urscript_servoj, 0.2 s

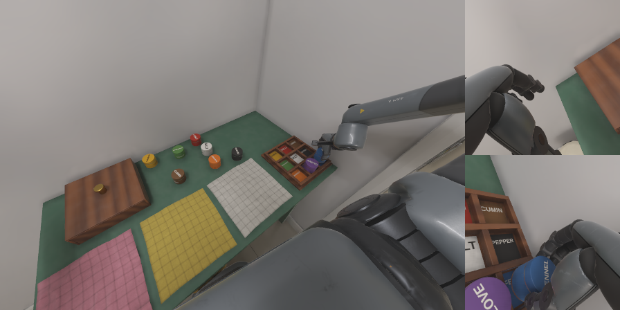R joints 12 129 -56 113 -125 27 -94, 358 -590 872, -5 -13 -99, 74 -67 5, 45, tips 16 16 123, 26 77 124, 6 77 124, -14 42 56. L joints -11 57 35 138 58 -99 34, 420 438 1059, 0 -1 -100, -96 -26 0, 96, tips 17 13 122, 29 -106 123, 6 -107 125, -18 -107 121. Torso joints 626. Base. Head -26 49. Camera 121 -34 1378, 59 -29 -75, -44 -90 0
servoj([0.2113, 2.2455, -0.9720, 1.9648, -2.1853, 0.4719, -1.6438]) # right
rq_move(136) # right
set_thumb([0.016, 0.016, 0.123]) # right
set_index([0.026, 0.077, 0.124]) # right
set_middle([0.006, 0.077, 0.124]) # right
set_ring([-0.014, 0.042, 0.056]) # right
servoj([-0.1889, 0.9961, 0.6189, 2.4087, 1.0039, -1.7244, 0.5897]) # left
rq_move(0) # left
set_thumb([0.017, 0.013, 0.122]) # left
set_index([0.029, -0.106, 0.123]) # left
set_middle([0.006, -0.107, 0.125]) # left
set_ring([-0.018, -0.107, 0.121]) # left
set_torso([0.626])
set_base([0.000, 0.000, 0.0000])
set_head([-0.4508, 0.8508])

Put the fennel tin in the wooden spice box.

servoj([0.2125, 2.2349, -0.9755, 1.9659, -2.2072, 0.4778, -1.6267]) # right
rq_move(175) # right
set_thumb([0.018, 0.035, 0.120]) # right
set_index([0.026, 0.067, 0.123]) # right
set_middle([0.006, 0.068, 0.122]) # right
set_ring([-0.013, 0.042, 0.056]) # right
set_base([0.000, 0.000, -0.0001])
